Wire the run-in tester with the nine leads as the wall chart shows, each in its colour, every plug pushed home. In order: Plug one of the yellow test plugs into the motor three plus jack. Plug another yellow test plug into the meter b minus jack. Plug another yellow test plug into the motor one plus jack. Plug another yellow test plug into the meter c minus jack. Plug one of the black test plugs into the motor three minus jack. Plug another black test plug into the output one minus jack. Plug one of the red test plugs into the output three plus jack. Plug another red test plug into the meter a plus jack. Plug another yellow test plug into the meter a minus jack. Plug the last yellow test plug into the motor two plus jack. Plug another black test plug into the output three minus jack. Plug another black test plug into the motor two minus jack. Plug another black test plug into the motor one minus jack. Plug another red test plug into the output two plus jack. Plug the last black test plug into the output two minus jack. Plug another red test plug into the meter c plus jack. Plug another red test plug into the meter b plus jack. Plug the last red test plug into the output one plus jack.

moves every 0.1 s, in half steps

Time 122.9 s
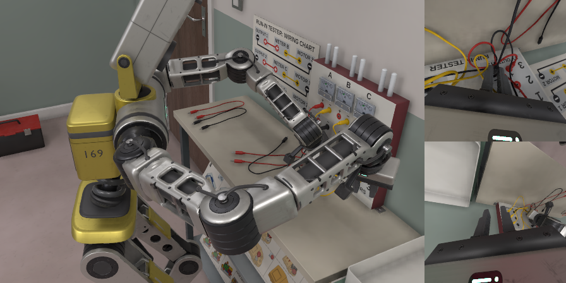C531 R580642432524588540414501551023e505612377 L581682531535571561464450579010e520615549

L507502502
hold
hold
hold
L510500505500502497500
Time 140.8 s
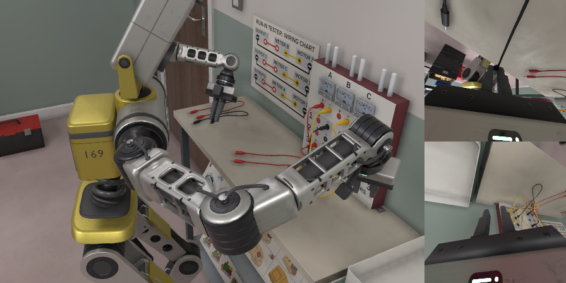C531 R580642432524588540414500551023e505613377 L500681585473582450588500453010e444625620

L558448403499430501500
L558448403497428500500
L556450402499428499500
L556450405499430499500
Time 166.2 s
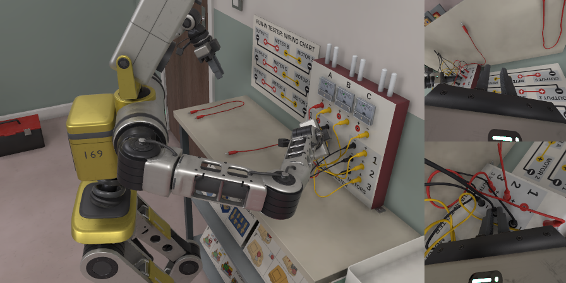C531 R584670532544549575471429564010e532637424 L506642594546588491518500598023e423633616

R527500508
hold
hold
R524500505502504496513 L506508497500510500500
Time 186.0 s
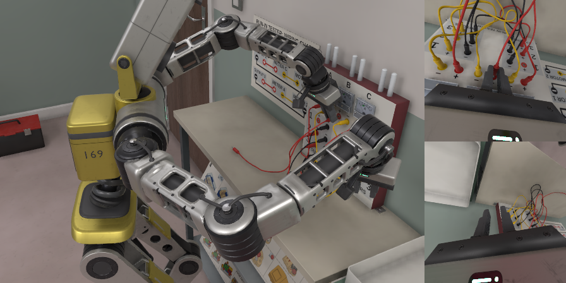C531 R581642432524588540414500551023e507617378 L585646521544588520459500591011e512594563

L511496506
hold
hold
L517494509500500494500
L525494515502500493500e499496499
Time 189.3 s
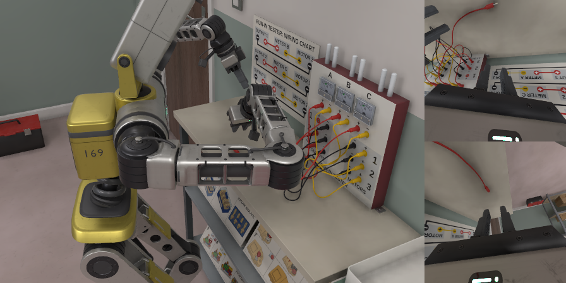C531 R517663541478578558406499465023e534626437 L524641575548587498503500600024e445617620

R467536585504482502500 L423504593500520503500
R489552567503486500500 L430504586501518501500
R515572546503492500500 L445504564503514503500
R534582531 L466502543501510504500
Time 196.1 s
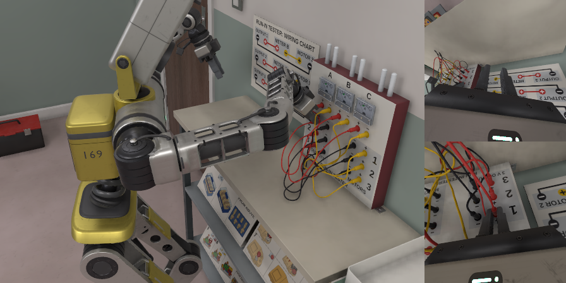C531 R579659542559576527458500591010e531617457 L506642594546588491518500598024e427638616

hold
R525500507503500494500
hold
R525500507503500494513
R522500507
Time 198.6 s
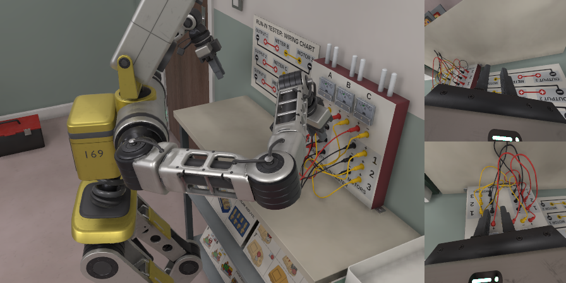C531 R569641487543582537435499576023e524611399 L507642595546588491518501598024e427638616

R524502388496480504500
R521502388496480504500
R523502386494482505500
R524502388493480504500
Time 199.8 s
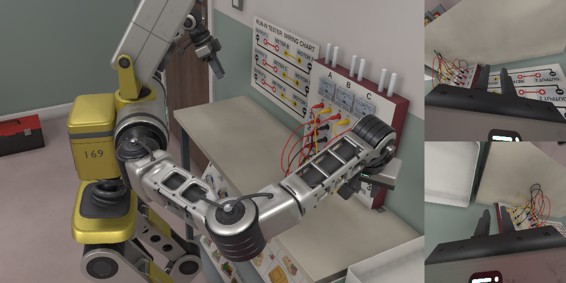C531 R581642432523588541414499551023e507617378 L507642595546588491518501598024e427638616

hold
hold
hold
hold
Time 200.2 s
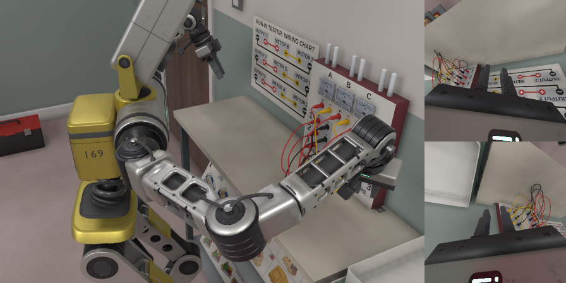C531 R581642432523588541414499551023e508617378 L507642595546588491518501598024e427638616

hold
hold
hold
hold
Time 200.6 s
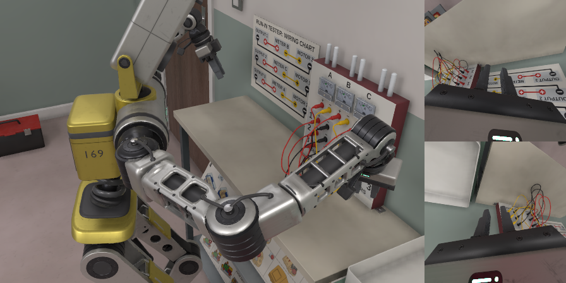C531 R581642432523588540414499551023e508617378 L507642595546588491518501598024e427638616

done
